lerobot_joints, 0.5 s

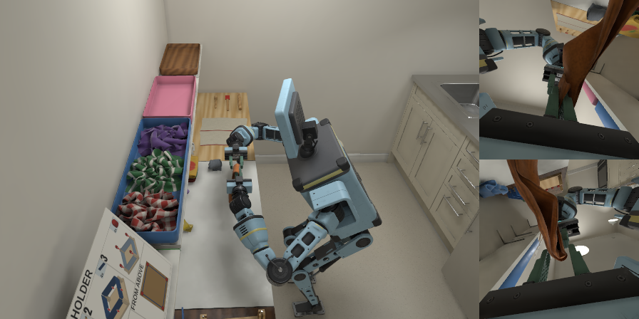R joints 95 48 -54 119 134 -33 133, 455 -29 304, 1 100 1, -100 1 2, 37. L joints 94 44 -55 120 129 -30 135, 448 4 297, -1 -100 3, 100 -1 -1, 5. Torso joints 317. Base. Camera 518 1239 1348, -5 -78 -62, -100 5 2
{"right_j1.pos": 95.2, "right_j2.pos": 47.7, "right_j3.pos": -53.6, "right_j4.pos": 119.4, "right_j5.pos": 133.8, "right_j6.pos": -32.8, "right_j7.pos": 133.2, "right_grip.pos": 33, "left_j1.pos": 93.9, "left_j2.pos": 43.9, "left_j3.pos": -54.6, "left_j4.pos": 120.1, "left_j5.pos": 129.1, "left_j6.pos": -30.2, "left_j7.pos": 134.9, "left_grip.pos": 4, "t1.pos": 317.2, "forward.pos": 0.0, "left.pos": 0.0, "turn_left.pos": 0.0}

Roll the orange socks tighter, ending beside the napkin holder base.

{"right_j1.pos": 95.2, "right_j2.pos": 47.7, "right_j3.pos": -53.6, "right_j4.pos": 119.4, "right_j5.pos": 133.8, "right_j6.pos": -32.8, "right_j7.pos": 133.2, "right_grip.pos": 26, "left_j1.pos": 93.9, "left_j2.pos": 43.9, "left_j3.pos": -54.6, "left_j4.pos": 120.1, "left_j5.pos": 129.1, "left_j6.pos": -30.2, "left_j7.pos": 134.9, "left_grip.pos": 5, "t1.pos": 317.2, "forward.pos": -0.1, "left.pos": 0.1, "turn_left.pos": 0.0}
